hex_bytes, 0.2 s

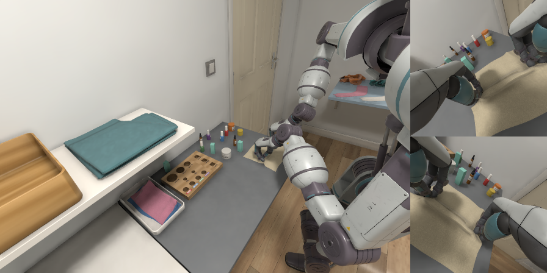R 374 739 955, 0 100 0, -83 0 56, 0, tips 18 73 144, 29 59 150, 7 50 148. L 262 732 813, 0 100 1, 75 1 -66, 0, tips 23 -65 148, 30 -77 154, 6 -53 150. Base. Camera 755, -5 57 82, 100 9 0

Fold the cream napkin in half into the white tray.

800800800800800800FFF8008008008008008008008008008018017FB800800800E087F691883C80A77281B7F173381E800800800
